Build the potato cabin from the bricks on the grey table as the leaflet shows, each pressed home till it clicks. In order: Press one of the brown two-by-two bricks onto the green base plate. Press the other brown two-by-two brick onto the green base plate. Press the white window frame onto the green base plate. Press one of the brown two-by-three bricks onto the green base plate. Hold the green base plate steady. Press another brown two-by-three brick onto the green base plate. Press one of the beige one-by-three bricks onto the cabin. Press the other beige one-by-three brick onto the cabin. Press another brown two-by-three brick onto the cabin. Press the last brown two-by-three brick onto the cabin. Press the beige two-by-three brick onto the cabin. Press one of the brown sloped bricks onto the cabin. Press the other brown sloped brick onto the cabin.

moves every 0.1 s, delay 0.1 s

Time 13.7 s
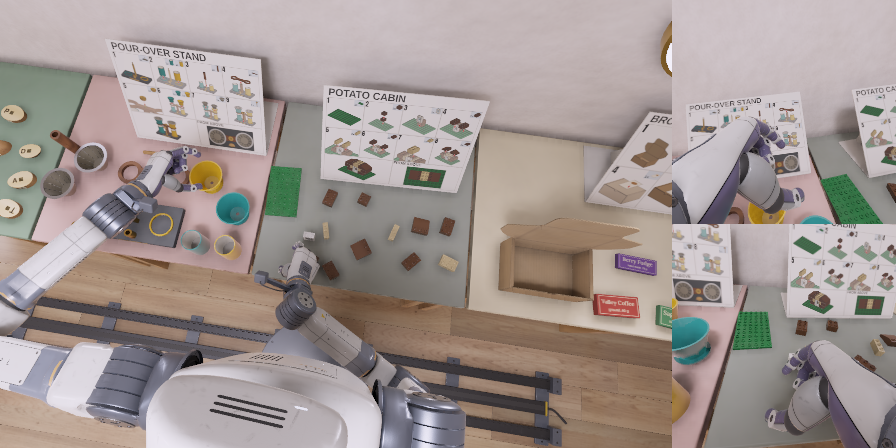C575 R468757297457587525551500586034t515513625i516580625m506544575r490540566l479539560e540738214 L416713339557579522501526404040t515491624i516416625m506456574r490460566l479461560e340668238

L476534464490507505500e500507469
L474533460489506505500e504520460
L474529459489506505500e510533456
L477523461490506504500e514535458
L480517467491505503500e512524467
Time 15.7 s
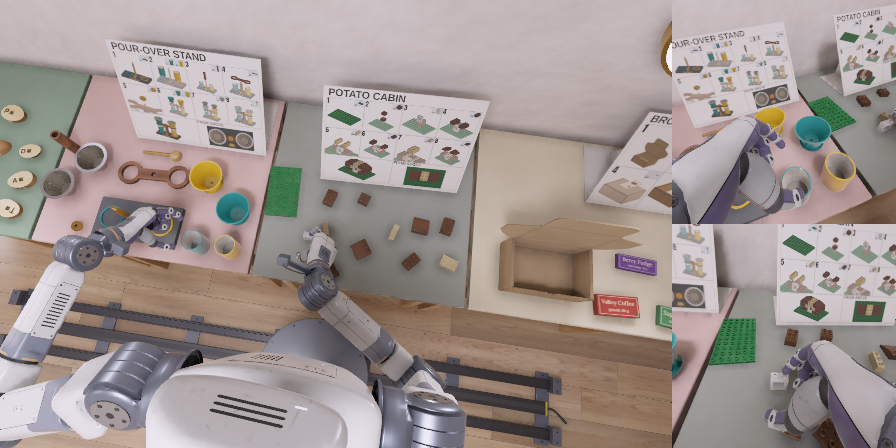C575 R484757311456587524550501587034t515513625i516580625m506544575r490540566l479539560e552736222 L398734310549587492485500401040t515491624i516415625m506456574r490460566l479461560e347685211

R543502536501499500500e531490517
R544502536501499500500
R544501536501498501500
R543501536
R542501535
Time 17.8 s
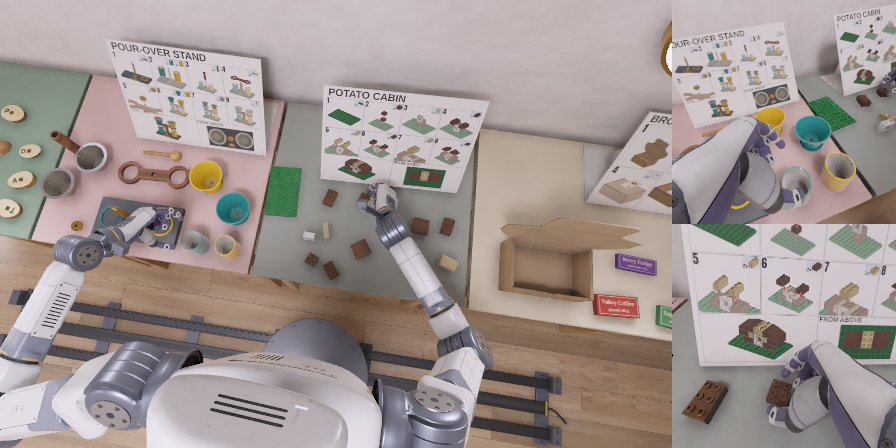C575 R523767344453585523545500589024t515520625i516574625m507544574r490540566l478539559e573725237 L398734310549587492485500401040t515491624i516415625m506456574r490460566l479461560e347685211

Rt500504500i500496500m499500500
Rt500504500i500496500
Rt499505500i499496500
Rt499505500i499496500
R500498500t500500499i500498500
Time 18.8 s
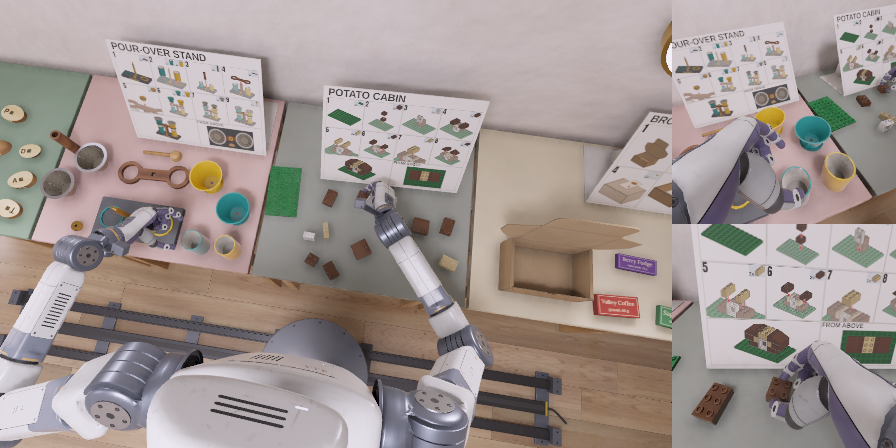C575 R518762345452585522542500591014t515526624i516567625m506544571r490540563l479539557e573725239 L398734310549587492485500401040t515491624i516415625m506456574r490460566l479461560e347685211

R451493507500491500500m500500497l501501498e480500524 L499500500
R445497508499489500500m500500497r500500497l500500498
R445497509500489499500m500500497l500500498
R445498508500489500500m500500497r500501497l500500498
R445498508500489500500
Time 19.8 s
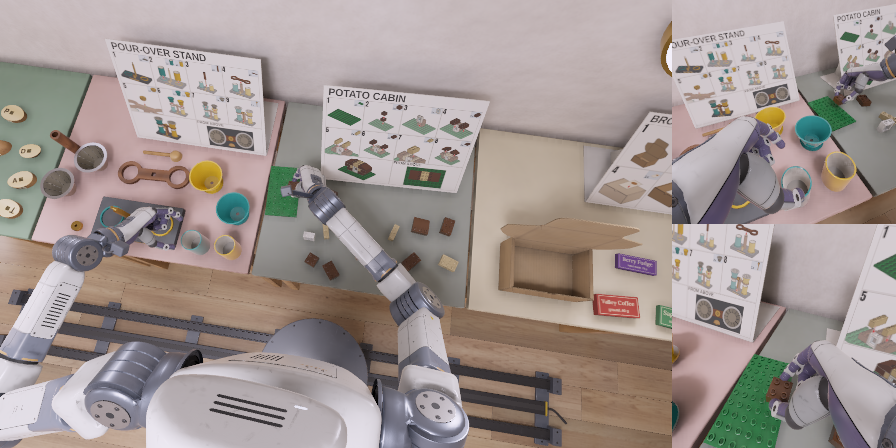C575 R467760351449586504509501600015t515526624i515567625m506544563r490541557l478541552e545722262 L397734310549587492485500401040t515491624i516415625m506456574r490460566l479461560e347686211

R493512501
R500509500r499501499
R500503499
hold
hold
R501504500501500501500
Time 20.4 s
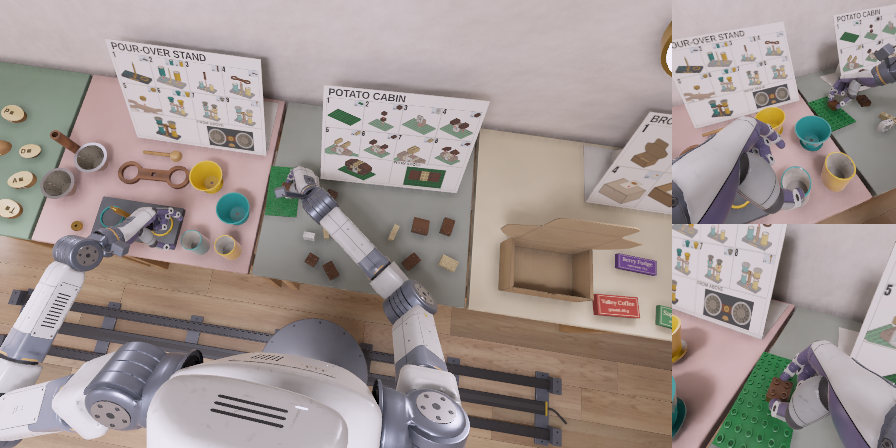C575 R465763352448586503508501600015t515526624i515567625m506545563r490542556l478541551e543722263 L398734310549587492485500401040t515491624i516415625m506456574r490460566l479461560e347685211

R501507500
R501507500501500500500
R500504500
R500503500
R500503500
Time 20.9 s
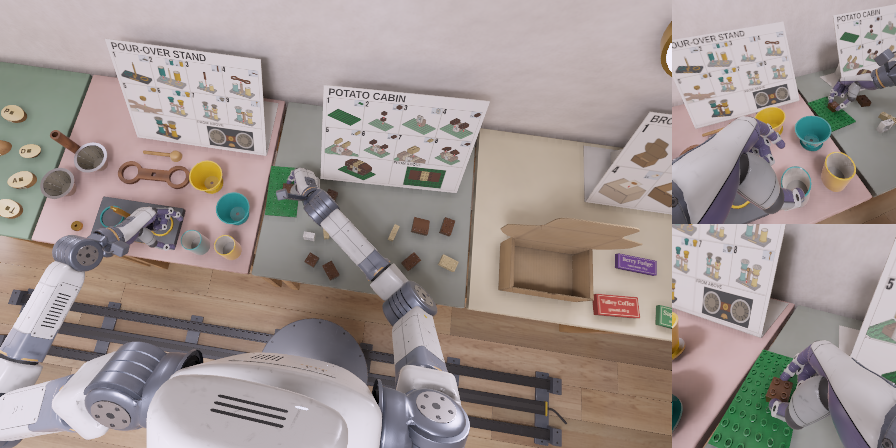C575 R465766352448585505508499600015t515526624i515567625m506545563r490542556l478541551e543722262 L398734310549587492485500401040t515491624i516415625m506456574r490460566l479461560e347685211

R500503500
hold
R500503500
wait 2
R501506500t501523493i504478493r500501500
R501509500t502527491i505474491
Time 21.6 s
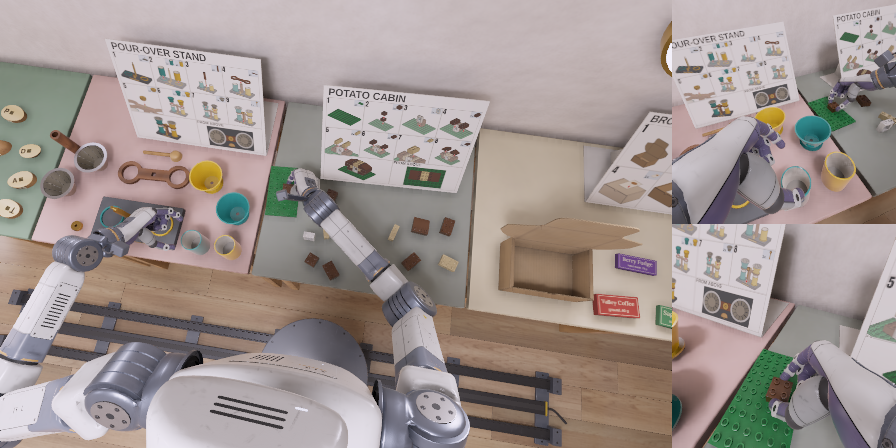C575 R465766352448585505508499600015t515526624i515567625m506545563r490542556l478541551e543722262 L398734310549587492485500401040t515491624i516415625m506456574r490460566l479461560e347685211

R501511499t501528490i504473490
R501513499
hold
hold
hold
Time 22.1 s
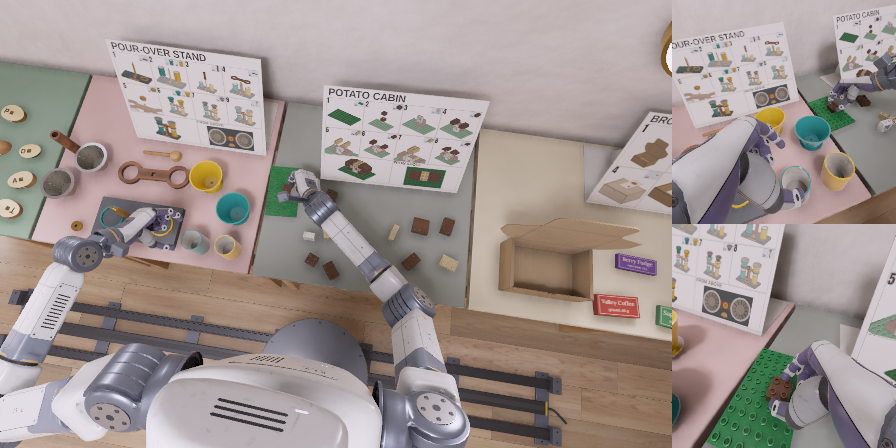C575 R465767352447585505507498600014t516527624i515567625m506545563r490543556l478541551e543723261 L398734310549587492485500401040t515491624i516415625m506456574r490460566l479461560e347685211

R501507500 Lt500498500i500501500
R501503500t500521494i504480494 Lt500488500i500511500m500500499r500500499l500500499
R500502500t500507498i501493498 Lt500496500i500504500m500501500r500500501l501500500
R500501500t500499500i500501500 Lt501485499i501514499m500500499r500500499l500500499
Rt500497500i499503500 Lt500503500i500497500m500500501r500500501l500500501
Rt500495500i500505500 L501499500
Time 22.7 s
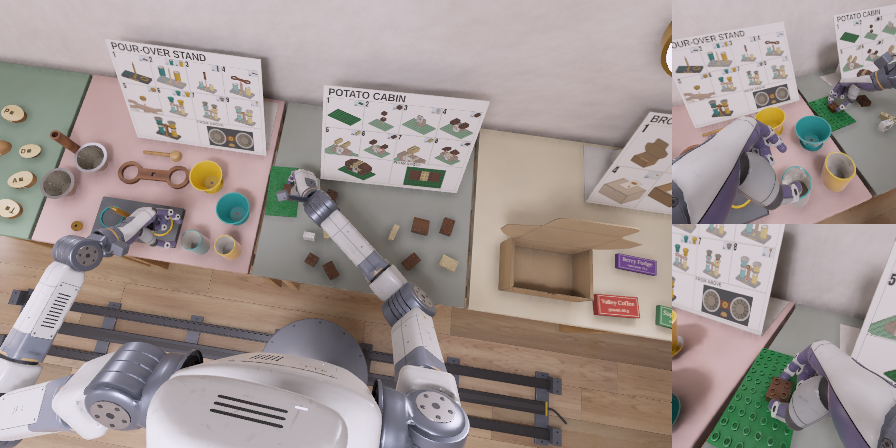C575 R465767352448585505508499600017t515524624i515569625m506545563r490543556l478541551e543723261 L398734310549587492485500401023t516479624i516427625m506456574r490460566l478461559e347686211

R500500500t500493500i500507500m500499505r500498503l500499501 L505497499500501500500
R500497500m500498507r500497504l501498505 L511495498500502501500i499498500l501500500
R500490500t500497500m500499509r500498507l500499504 L525501496500504501500
R503484497t500495500i501505500m500500506 L540510494500506500500
R512482484t500491500i501509500m500501504r500500504l500500502 L552516493500507500500
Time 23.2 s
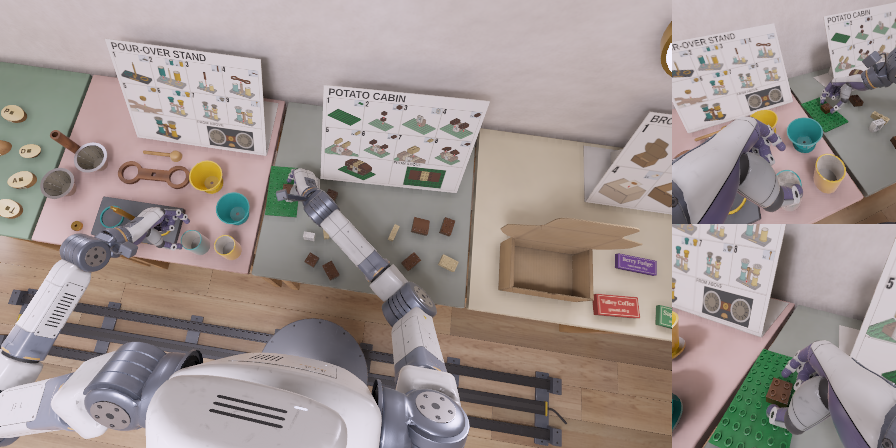C575 R466764351448585505508499600027t515517624i515577625m506543572r490540563l478540555e544723261 L407734308548587490480500402033t515486624i515420625m506456575r490460567l479461560e346685215

R522484470500501500500i500508500 L557518492501507500500
R530485458499502500500r500500502e538510469 L559518490501508501500
R533484451499502500500m500500501r500500502l501500502e542508465 L560518489501508501500e514533525
R535485449499501499500e542505462 L559518490500508500500e525548519
R534485449499501499500e540502461 L560518491500508500500
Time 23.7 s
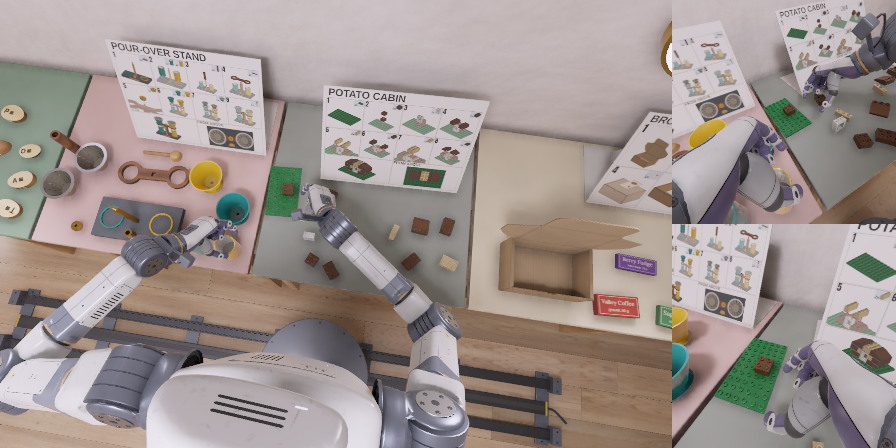C575 R480755331449586506511500599040t515509624i515584625m506544574r490540566l479540558e562727246 L437744304545588484466500406033t515487624i515420625m506456575r490460567l479461560e351697228

R534485450499502499500l500500501e539497460 L559519491500508500500
R535485449e540493459 L560519490501508501500
R535485450499501500500e539489458 L559519490500508501500
R534485451499501500500e539485458 L558518490500508500500
R531487455499501499500e535482461 L553516492500507500500
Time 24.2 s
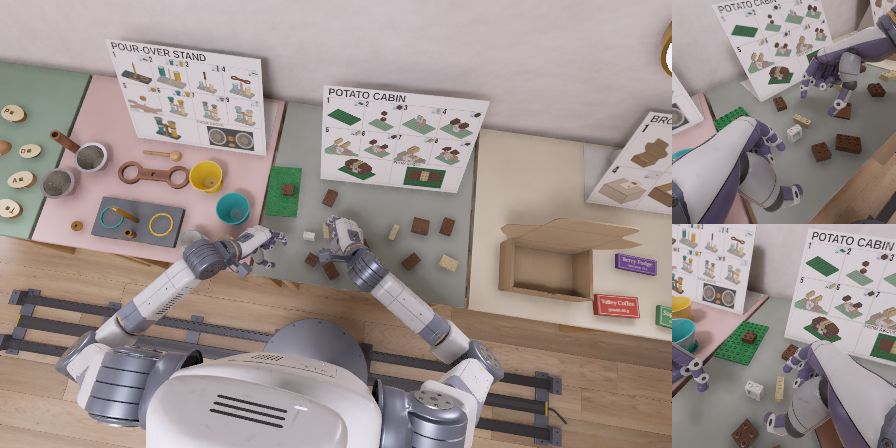C575 R498747305450586507514500599040t515509624i515584625m506544574r490540566l478539559e582723225 L467753299542588477453500412033t515487624i515420625m506456575r490460567l479461560e372720235

R527489461500501499500e531481466 L545515493501506501500
R519492471 L529514495501504501500
R513494481499501500500 L514513497500502500500
R506497491 L504508500
hold
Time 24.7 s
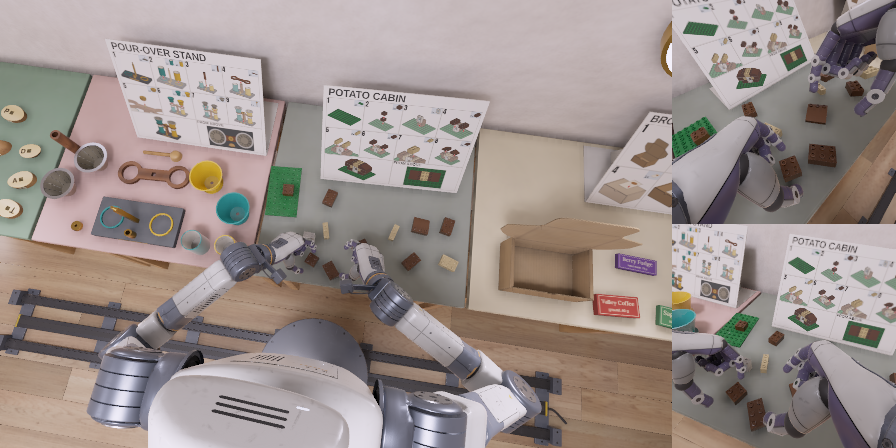C575 R507743292451587508516500599040t515509624i515584625m506544574r490540566l478539559e592716213 L481760297540588475447500415033t515487624i515420625m506456575r490460567l479461560e383728238

L500501500
hold
hold
L502505503
L503510506t500496500i500504500
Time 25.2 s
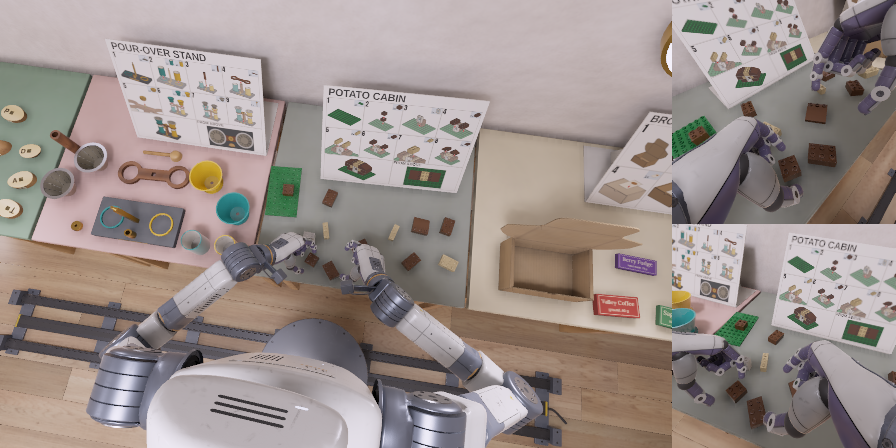C575 R507743292451587507516501599040t515509624i515584625m506544574r490540566l478539559e592716213 L481761297540588475448500415033t515487624i515420625m506456575r490460567l479461560e384728238

L504516506t500495500i501505500m500500499r500500499l500500499
L503519505t500495500i500504500l500500499
L502518503t500496500i500505500l500500499
L501513501t500496500i500504500l500500501
L500507499t500496500i500504500m500500501l500500501
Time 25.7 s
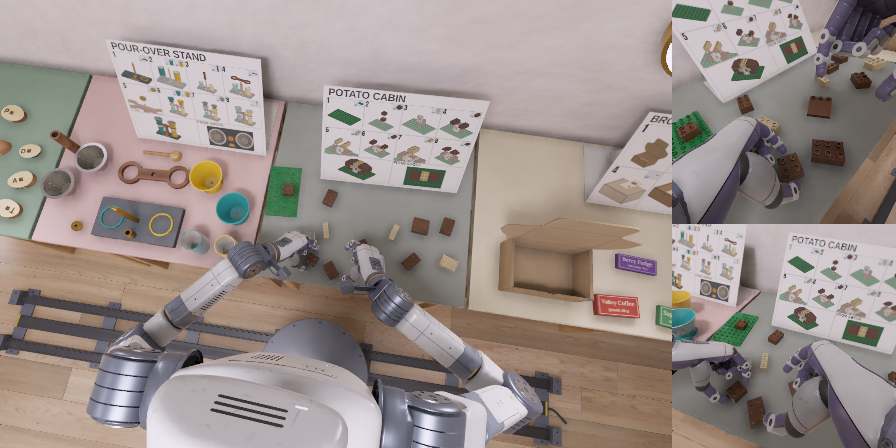C575 R507743292451587507516501599040t515509624i515584625m506544574r490540566l478539559e592716213 L482769299540588475447500415024t515480624i515426625m506456574r490460566l479461559e386729238

Lt500496500i500504500
L500501500t500496500i500504500
Lt500496500i500504500
Lt500496500i500504500
L500499500t500495500i500504500
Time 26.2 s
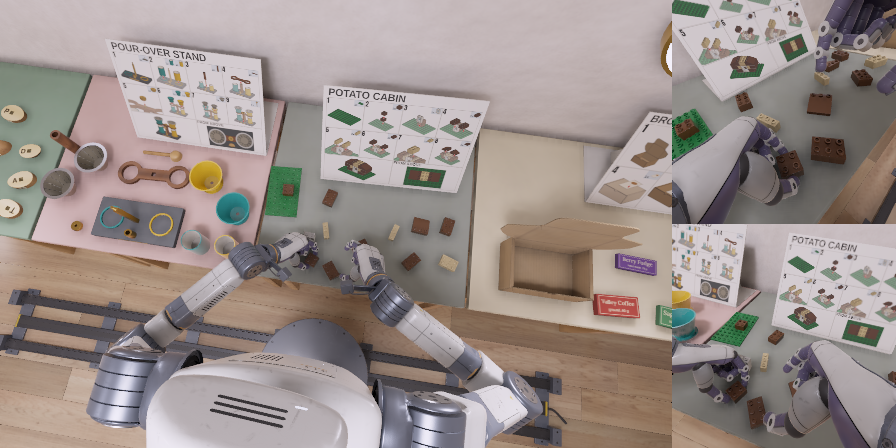C575 R507743292451587507516501599040t515509624i515584625m506544574r490540566l478539559e592716213 L482770299540588475448500415017t516475625i515431625m506457574r490460566l478461560e386729238

L500492500t500497499l500500499
L499484501500499500500t500491498i501509498m500500497r500499498l500500498
L498474505500498500500t501486496i502515496r500500497l501500497
L496469511500497500500t501485496i502515495m500500497r500500497l501499497
L490475528500493500500t501484496i502516496m500500497r500500497
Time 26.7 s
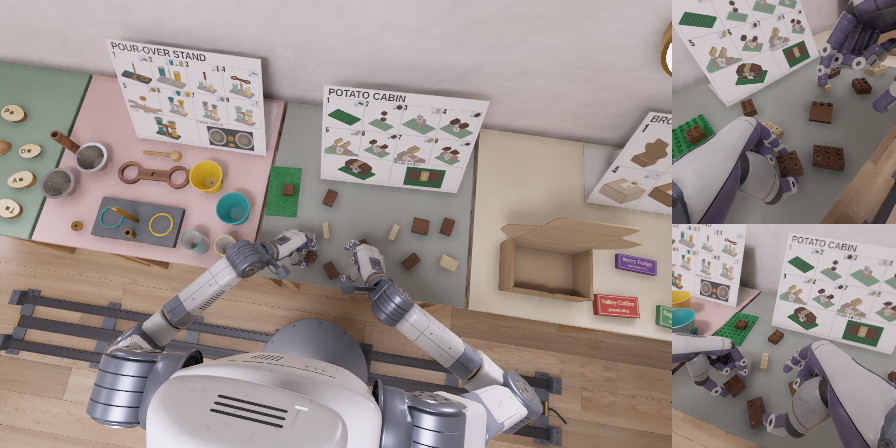C575 R507743292451587507516501599040t515509624i515584625m506544574r490540566l478539559e592716213 L482760301541588476450500414014t515474624i516432625m506456572r490460563l479461557e385729240

L485486543500489500500m500500497r500500497l501499498
L482494552500487500500m500500497r500500497l500500498
L481496554500487500500m500500497r500500497l500500498
L480497554500486500500
L481498554500486500500m500500497r500499497l500499498
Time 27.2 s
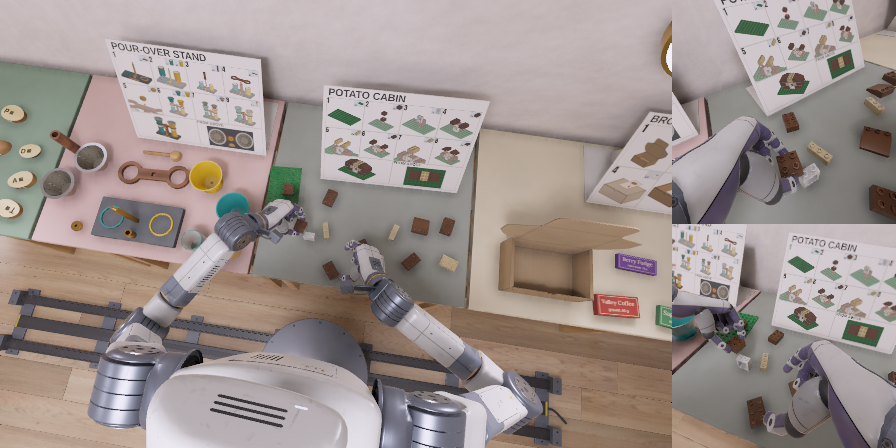C575 R507743292451587507516501599040t515509624i515584625m506544574r490540566l478539559e592716213 L473756326545588485469499405014t515474624i516433626m506456567r490460559l479460554e388728249

L481498554501486500500
L481498552501487500500t502484496m500500497l500499498
L484502545500488501500
L487506536500490501500m500499498r500499499l500499499
L493511520
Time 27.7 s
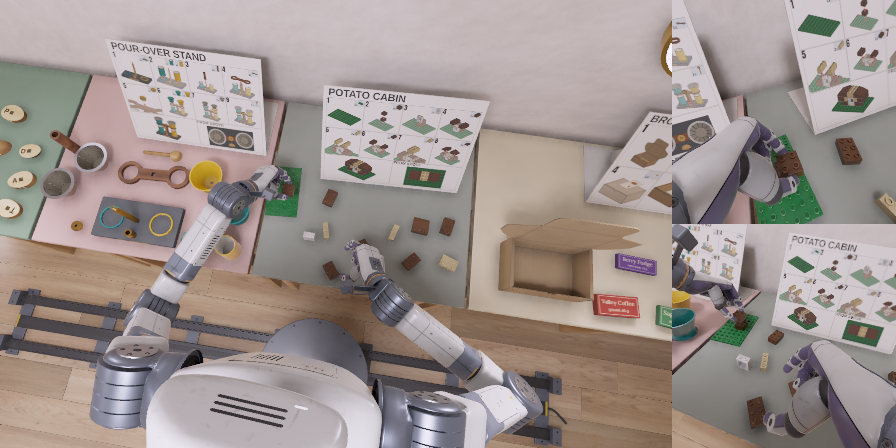C575 R507743292451587507516501599040t515509624i515584625m506544574r490540566l478539559e592716213 L464757351547588495490499400014t515474624i516433626m506456563r490459557l478459552e394727260

L497512507501498500500
L500509500r499499499
hold
hold
hold
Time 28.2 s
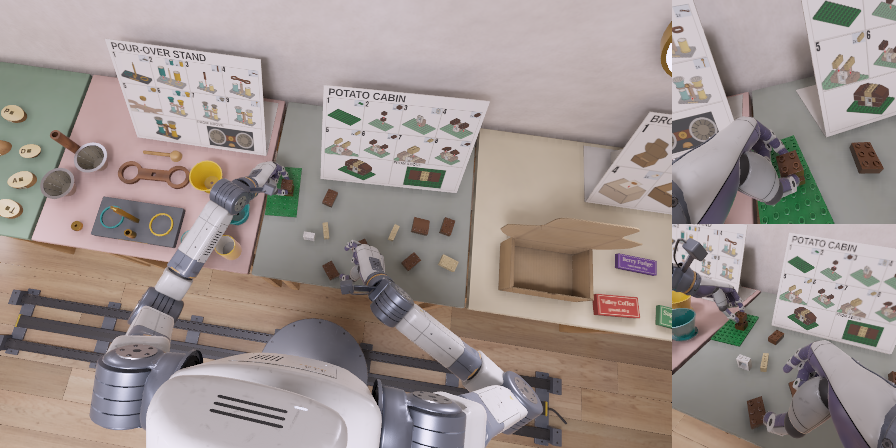C575 R507743292451587507516501599040t515509624i515584625m506544574r490540566l478539559e592716213 L464760352547588496492500400015t515474624i516433626m506455563r490457556l478458551e395728260

L500502498500499500500
L500504496500498500500
L500505497
L501504499
L500503500
L500503500
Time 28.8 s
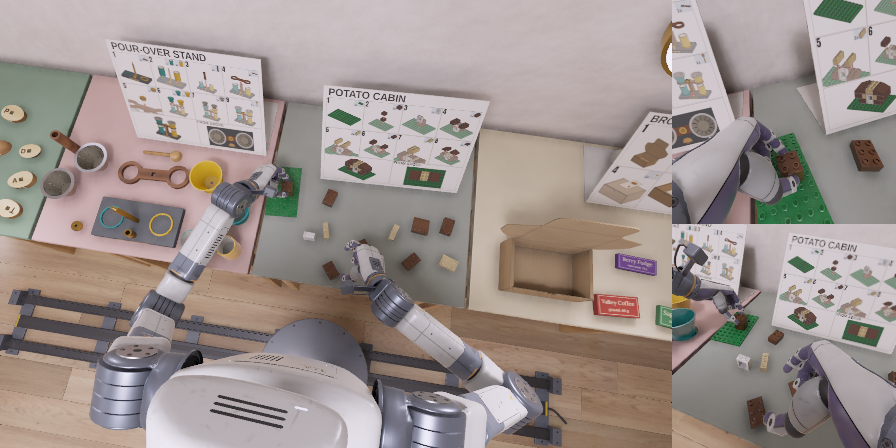C575 R507743292451587507516501599040t515509624i515584625m506544574r490540566l478539559e592716213 L464762351547588497494500400015t515474624i516433626m506455563r490457556l478458551e396729258

L500503500
L500502500
L500502500
hold
hold
L500502500
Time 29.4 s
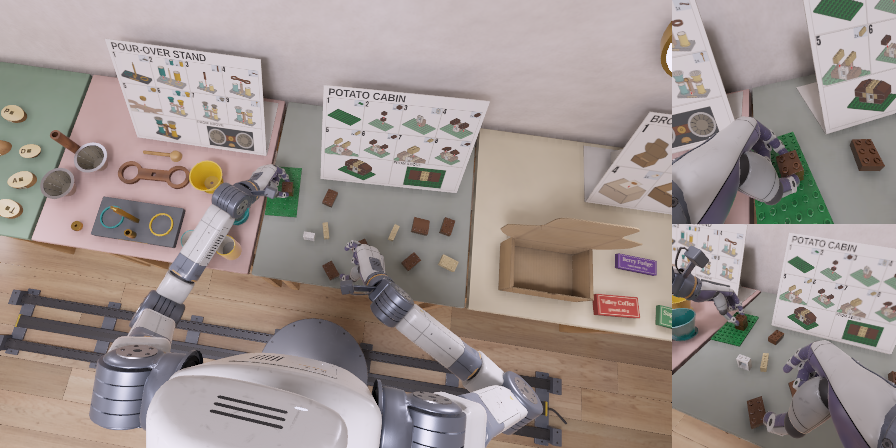C575 R507743292451587507516501599040t515509624i515584625m506544574r490540566l478539559e592716213 L464763351547588497494500400015t516474624i516433625m506455563r490457556l478458551e396729258

hold
L500504500t502476492i503523492
L500507499t503472490i504527489
L499509499t503471490
L499512499i504527490
L499512499t502471490
L499512498
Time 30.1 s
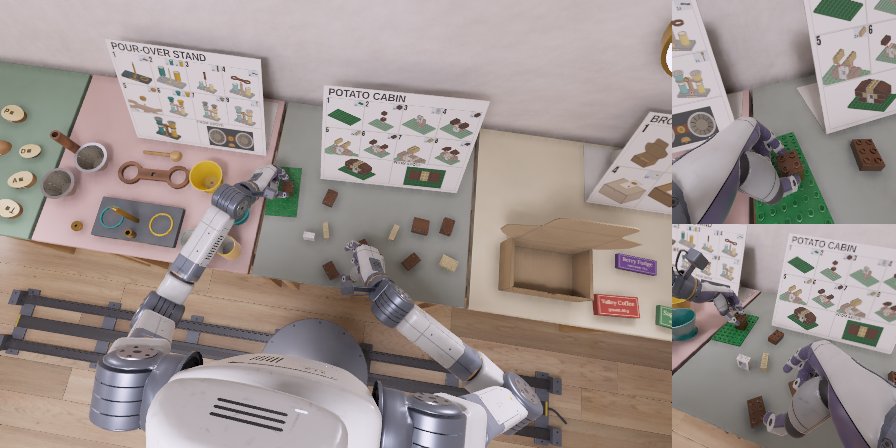C575 R507743292451587507516500599040t515509624i515584625m506544574r490540566l478539559e592716213 L464763352548588498494502400014t517474624i515434625m506455563r490457556l478458551e396729258

hold
hold
L500507499t500474492i504524492
L500503500t500477493i504521493
L500500501499503501500t500479494i504520494
L500497501499505501500t500480494i503519494
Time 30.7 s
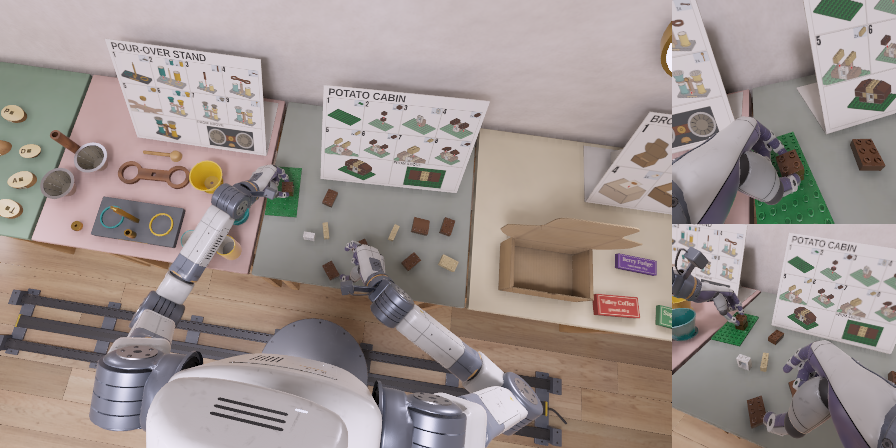C575 R507743292451587507516501599040t515509624i515584625m506544574r490540566l478539559e592716213 L464763352547588497493501400014t517474624i515433625m506455563r490457556l478458551e395728258

L500498501500504500500i502518495
L501500500500502500500t501481495
L500502499i502517495
L500502500t502482495
L500503500t502483495
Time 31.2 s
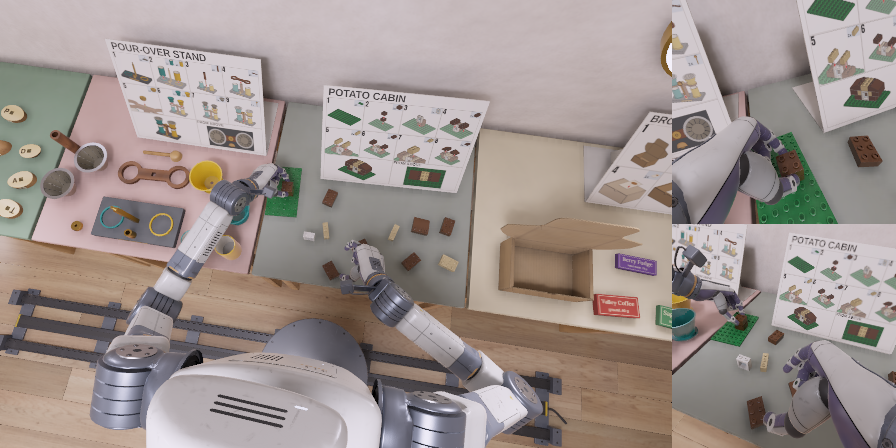C575 R507743292451587507516501599040t515509624i515584625m506544574r490540566l478539559e592716213 L464762352546588495488500401014t516473624i515433625m506455563r490457556l478458551e395727260

L500503500i503517495
hold
hold
L500505500t502476492i504524492
L500508499t502472490i504527490
L500510498t502471490i504527490
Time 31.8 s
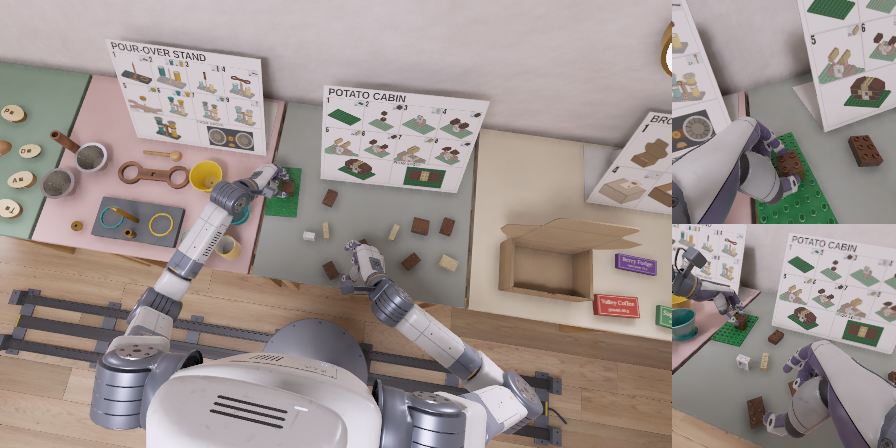C575 R507743292451587507516501599040t515509624i515584625m506544574r490540566l478539559e592716213 L463763352547588495488501401014t517474624i516433625m506455563r490457556l478458551e395728259

L500512498
L500511499
hold
hold
hold
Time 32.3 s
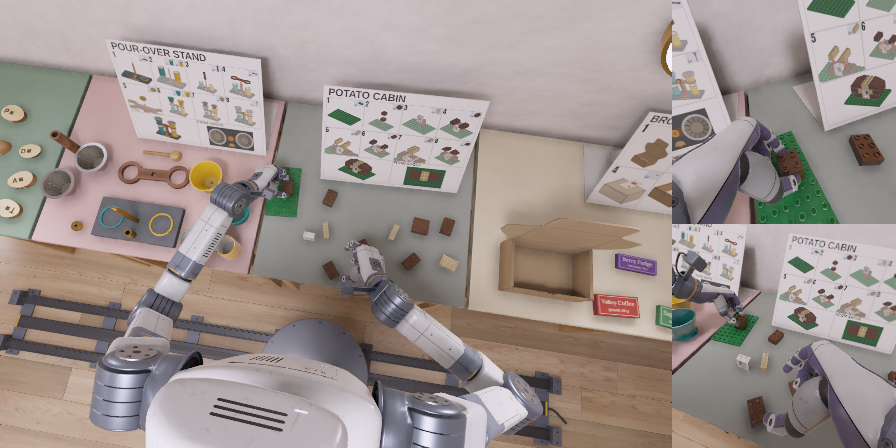C575 R507743292451587507516500599040t515509624i515584625m506544574r490540566l478539559e592716213 L463764352547588496488502401014t518473624i515433625m506455563r490457556l478458551e395728259

R507500502500502500500 L500506499
R516499503500504500500 L500504500t501478493i503521493
R527498504500507499500 L501502500t500493498i501508498
R535497504499510499500 Lt500501500i500499500
R544495505499512498500 L501502500t500503500i500497500
R549495505499514498500e523472485 Lt500504500i500495500
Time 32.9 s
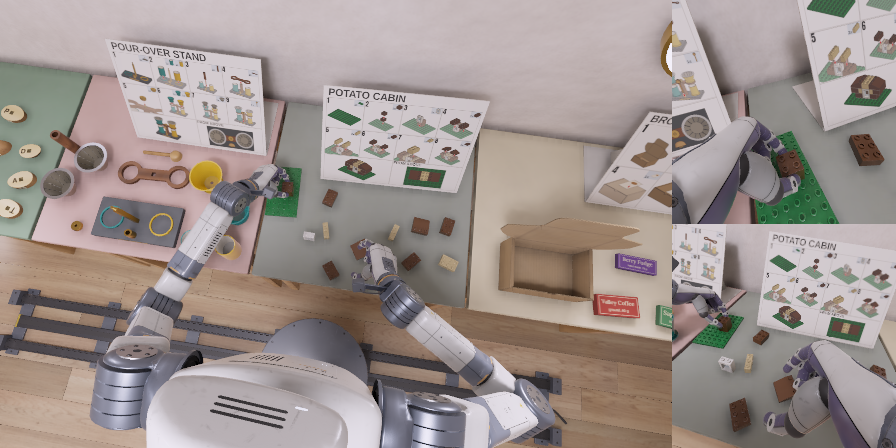C575 R519742294453587512527501596040t515509624i515584625m506544574r490540566l478539559e599709208 L464764352546588495488501401017t517475624i515432625m506455563r490457556l478458551e395728259

R546495505500513498500e520472487 L500500500t499508500i500492500m500501505r500500503l501502503
R539496504500511499500e516476489 L500497500t498506500i500494500m500502507r500501503l500501503
R528497503500508499500e511483492 L500491500t498503500i500497500m500502508r500502507l501502505
R518498502500506499500 L501485499500499500500t499505500i500496500m500500506r500501503l500501502
R509499501 L503482494500493500500i500496500m500499504l500500502
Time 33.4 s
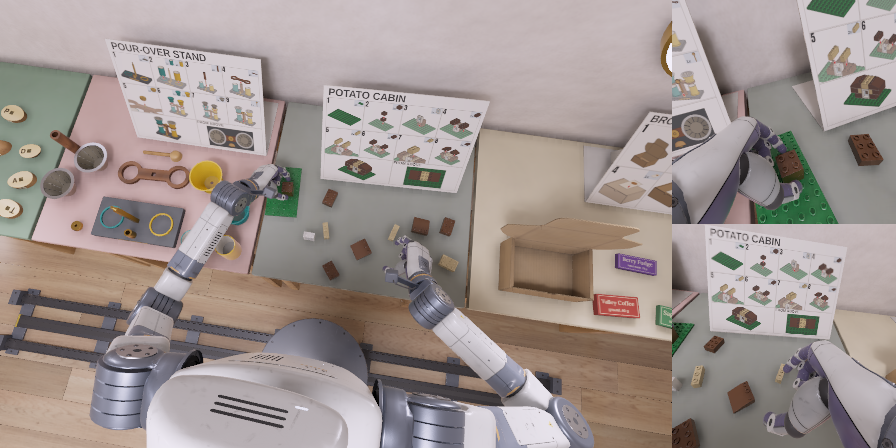C575 R539740296458588521545500590040t515509624i515584625m506544574r490540566l478539559e606698203 L464762352546588495488500401026t516482624i515424625m506458570r490459561l478460555e395727260

L506484486500485500500i500496500m500499503r500500502l500500502
L510491478500477500500
L512497474500471500500
L514500471500468499500r500500502l501500501e542519460
L514500472500467500500r500500502l501500501e532511471
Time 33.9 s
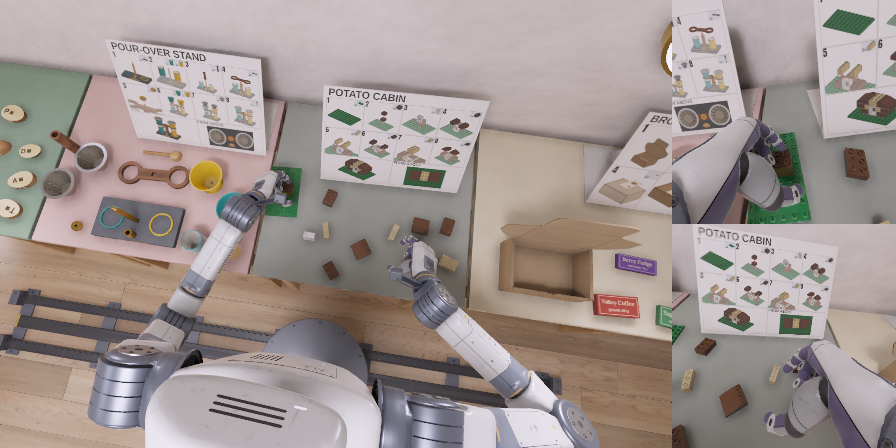C575 R541740296459589521546500589040t515509624i515584625m506544574r490540566l478539559e607698203 L468757343546588511523500403033t515486624i515420625m506457574r490459563l478460558e408736244

L514501472500467500500e523506483
L514501472500467500500r500500502l500500501e520503493
L515501472500467500500l500501501e521502500
L516501473500468500500e523501508
L516501473500468500500e531500506
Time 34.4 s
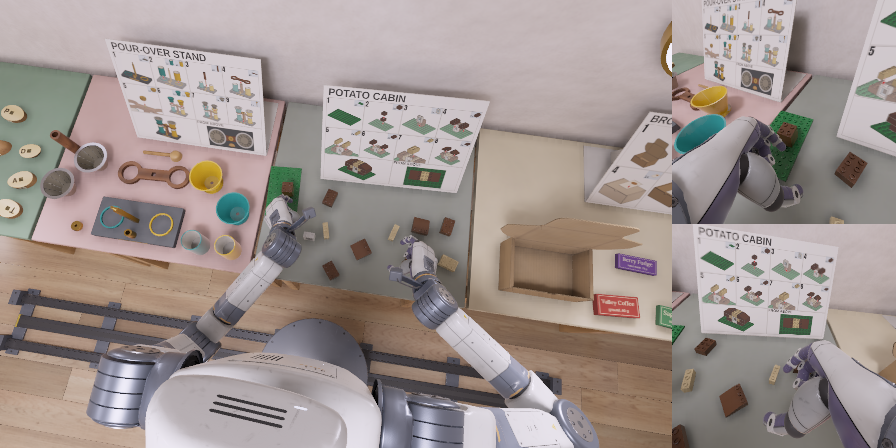C575 R541740296459589521546500589040t515509624i515584625m506544574r490540566l478539559e606698203 L474757330533588535573500432033t515487624i515420625m506457574r490459566l478461559e420737240

L515501474500469500500e539500499
L515501475500471500500e537498502
L513501479500475501500e528497509
L509500486500482501500e518496512
L506501491499489500500e512497508
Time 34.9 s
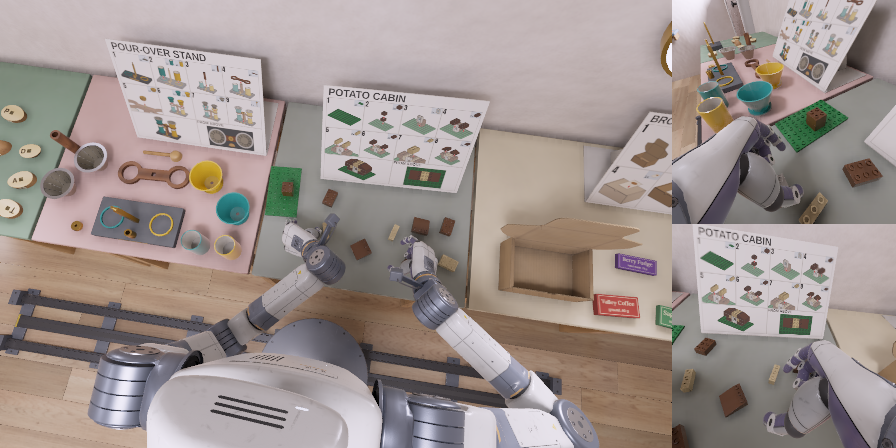C575 R541740296459589521546500589040t515509624i515584625m506544574r490540566l478539559e606698203 L480757318512587547597500474033t515487624i515420625m506457574r490459566l478461560e435736243

L503501496499495500500e505498504
hold
hold
L500500500500500500500
hold
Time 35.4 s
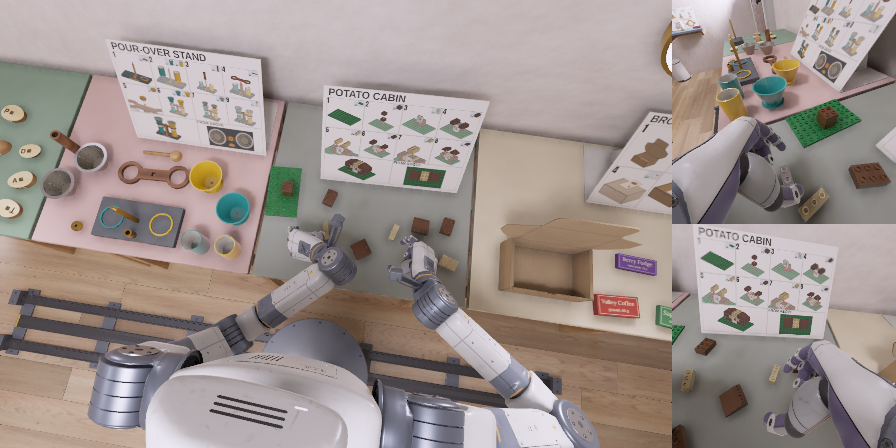C575 R541740296459589521546500589040t515509624i515584625m506544574r490540566l478539559e606698203 L481757317509587548598500481033t515487624i515420625m506457574r490459566l478461560e436736244

L499502499t500498500i500502500
L498507497500499500500t500492499i501507499m500500499r500500498l501500499e496501501
L498512496t500498500i500502500m500499500r500501500l501500500e492501504
L499516497500499500500t500492499i501508499m500500499r500500498l500499499e490500508
L499516499t499497501i499503501m500500501r500500501l500500501e492499507
L499513500i500504500e495500503
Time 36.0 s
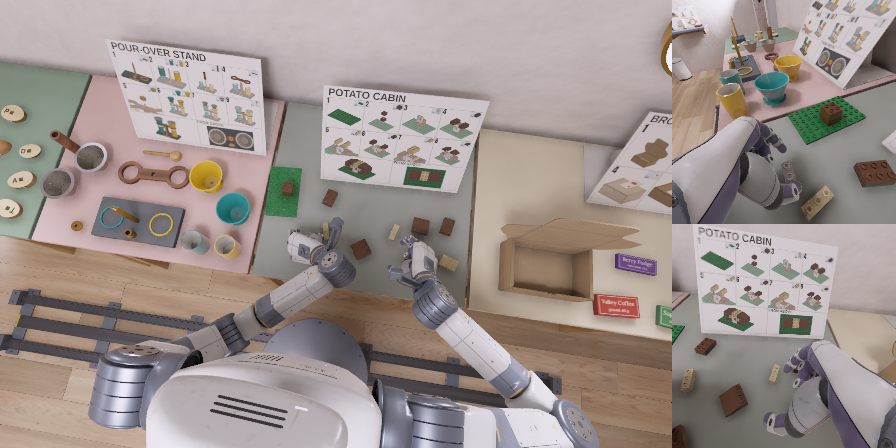C575 R541740296459589521546500589040t515509624i515584625m506544574r490540566l478539559e606698203 L481762315508587548599500483024t516480624i516426625m506456574r490460565l479461559e432736246

L500508499t499497501i499503501r500500501e498500500
L500504499t500495500i500505500
Lt501494499
Lt500494500i500506500
Lt500497499i500503499
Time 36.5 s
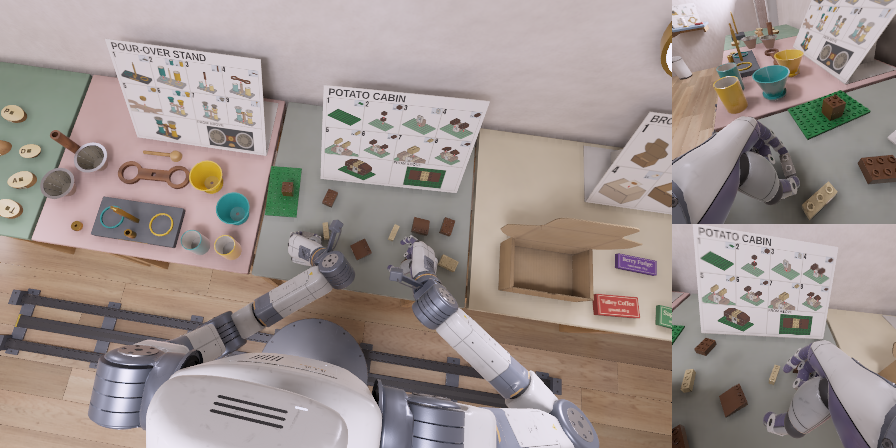C575 R541740296459589521546500589040t515509624i515584625m506544574r490540566l478539559e606698203 L480765315508587548599500483016t515475625i515431626m506457574r490460566l479461560e432736246

Lt500492498i501509498m500500498r500500498l500499498
L500496500t501486496i502514496m500500497r500500497l501500497
L500487501t501484496i502516496l501500497
L496482507500507500500t501484496m500500497r500500497l501499497
L489484516500517500500m500500497r500500497l501499497
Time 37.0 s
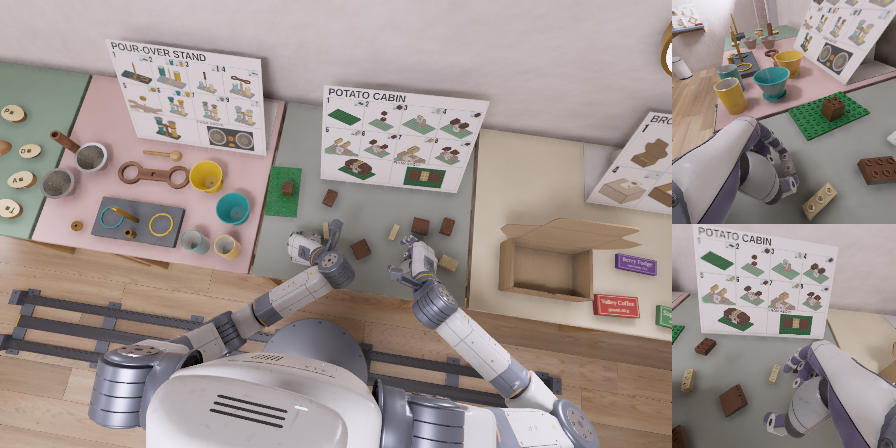C575 R541740296459589521546500589040t515509624i515584625m506544574r490540566l478539559e606698203 L480762315509587548598500482014t515474624i515433625m506456572r490460563l479461557e431736247

L482488524500526500500t502484496m500500497
L479489529500531500500m500500497r500500497l500500498e443493519
L478489531500534500500e437488521
L479488532500535500500m500500497r500499497l500500498e436482521
L479488532500535500500e437475520
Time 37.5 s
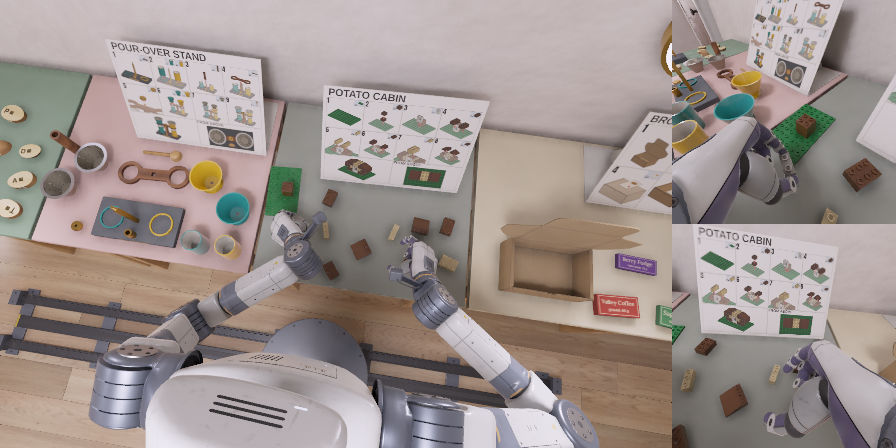C575 R541740296459589521546500589040t515509624i515584625m506544574r490540566l478539559e607698203 L472756328530588537578500437014t515474624i515433625m506456567r490460559l479460554e403732256

L479488532500535499500m500500497r500499498l500499498e439469520
L479489533500535499500e442463521
L479489533500535499500e448459523
L479490533500534500500t501484496m500499498r500499499l500499499e456456524
L479493533500535500500
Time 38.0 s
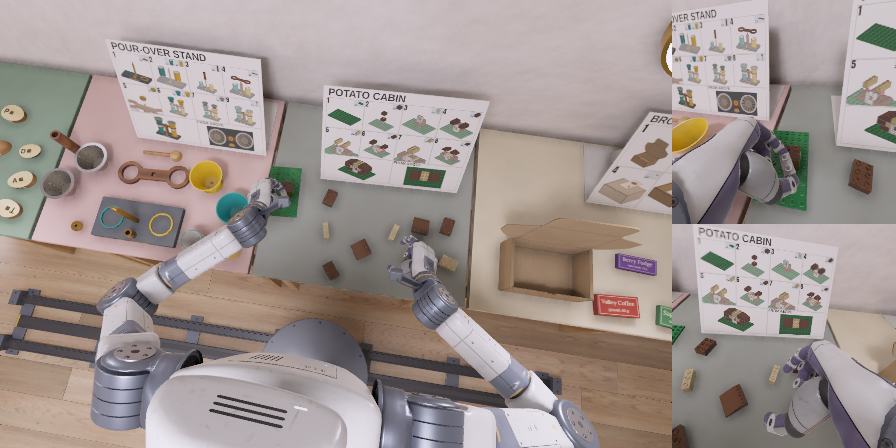C575 R541740296459589521546500589040t515509624i515584625m506544574r490540566l478539559e607698203 L462750344546588513527500404014t515474624i515433625m507456564r490459557l478459551e376713267

L483503528500528499500
L488521519500518498500r499499499
L494531509500509499500
L498528503
L500517500500500500500
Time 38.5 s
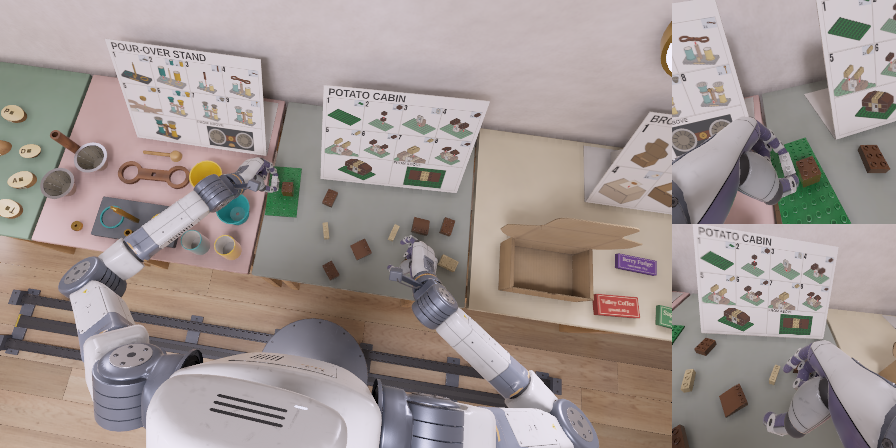C575 R541740296459589521546500589040t515509624i515584625m506544574r490540566l478539559e607698203 L456757353548587496491500400015t515474624i515433625m507455562r490457556l478458551e371705273

hold
L500502500
hold
hold
L503501500500499500500
L506503499
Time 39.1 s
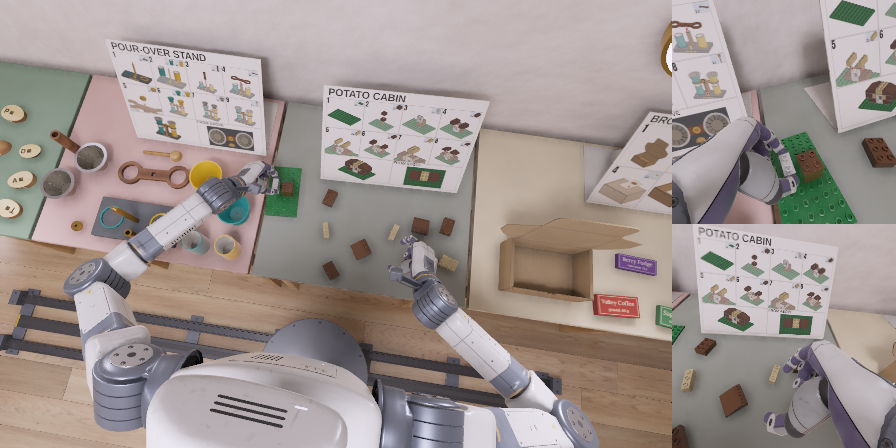C575 R541740296459589521546500589040t515509624i515584625m506544574r490540566l478539559e607698203 L456760353548587496492500400015t515474624i515433625m507455562r490457556l478458551e372706272

L507504498500498500500
L506503498
L504503498
L501503499
L499503500
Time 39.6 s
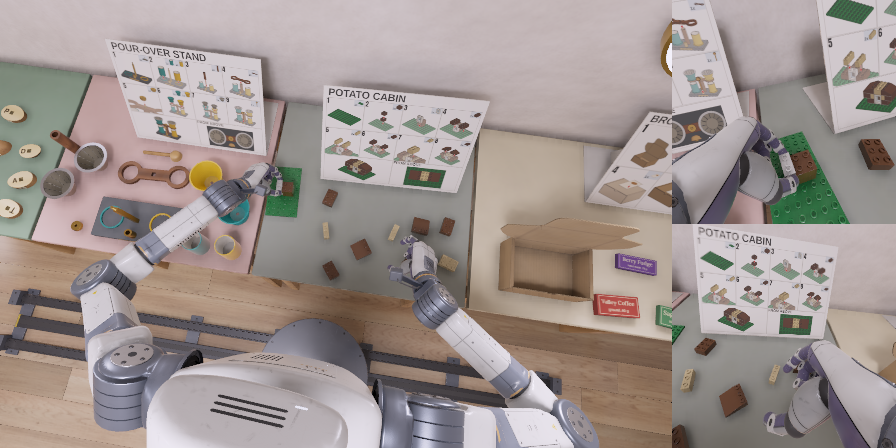C575 R541740296459589521546500589040t515509624i515584625m506544574r490540566l478539559e607698203 L459762352548587497494500400015t515474624i515433625m507455562r490457556l478458551e374709272

L499503500
L500503500
hold
L500502500
hold
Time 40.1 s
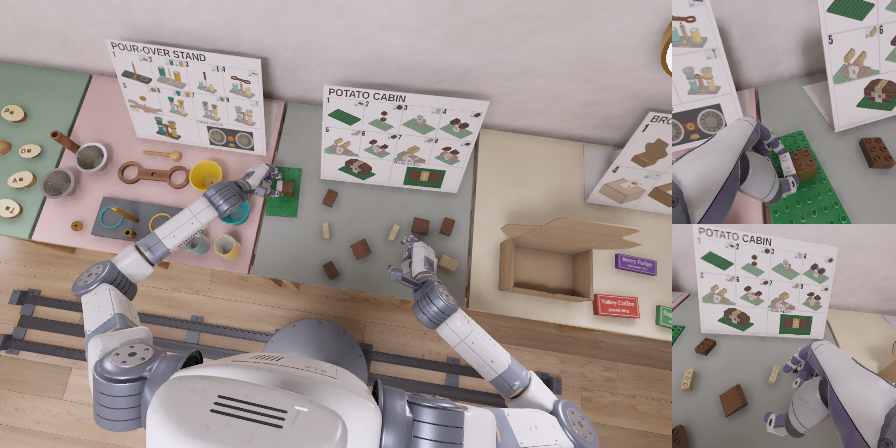C575 R541740296459589521546500589040t515509624i515584625m506544574r490540566l478539559e607698203 L459763352549587497494500400015t515474624i515433625m507455562r490457556l478458551e374709272

hold
L500504500t502477492i504523492m500500501
L500506500t502472490i504527490
L499508499t502471490i504528489
L499509499
Lm500500499
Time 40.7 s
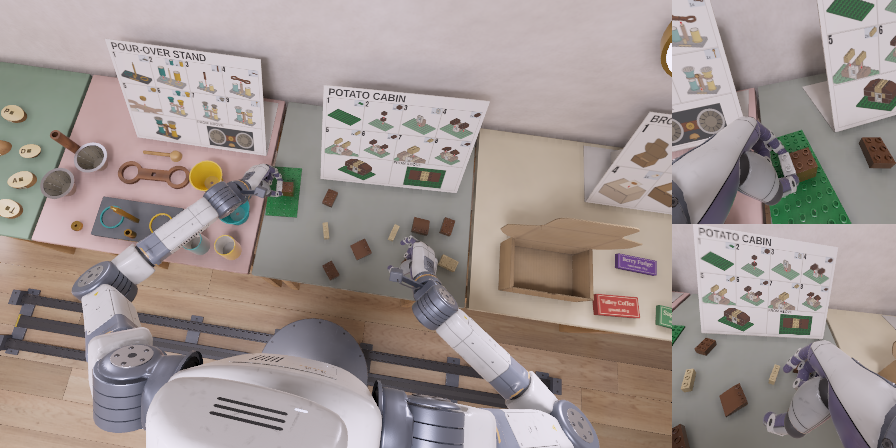C575 R541740296459589521546500589040t515509624i515584625m506544574r490540566l478539559e607698203 L459763352549587498494501400014t515473624i515433625m507455563r490457556l478458551e375709271

hold
hold
L500512501t503460482i507537482
L500515503t504457480i508540480
L499515502t505456479i508539480
L498514500
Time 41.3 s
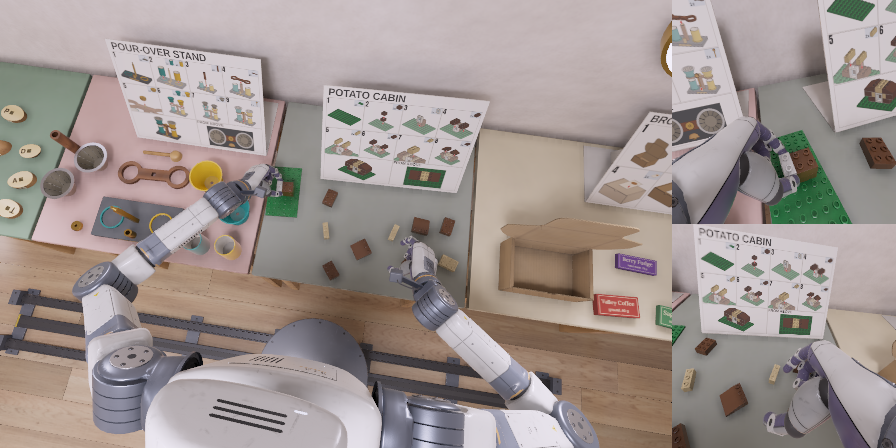C575 R541740295459589522546500589040t515509624i515584625m506544574r490540566l478539559e606698203 L459763353549587498494501400014t517474624i516435624m507455562r490457556l478458551e375709272

L499514499
L500514497
L502514497
L503514499
L503514501
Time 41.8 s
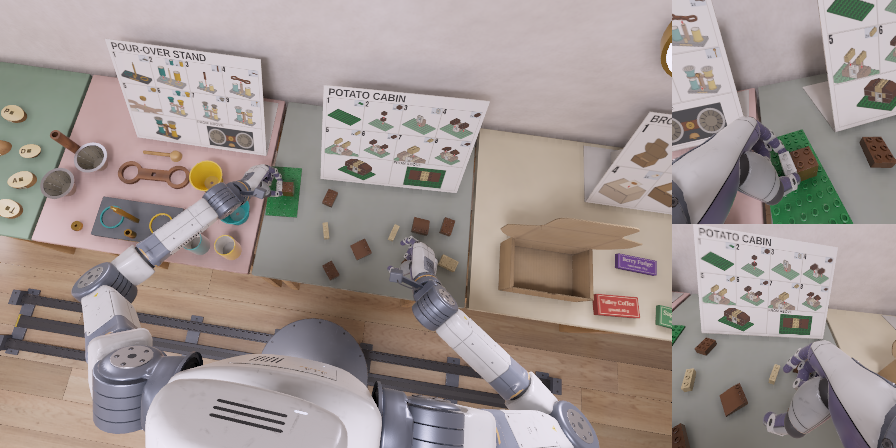C575 R541740296459589521546500589040t515509624i515584625m506544574r490540566l478539559e606698203 L458763352549587498494502400013t517473624i515433625m507455562r490457556l478458551e375709271

L503514502
L502514501
L500514500
hold
hold
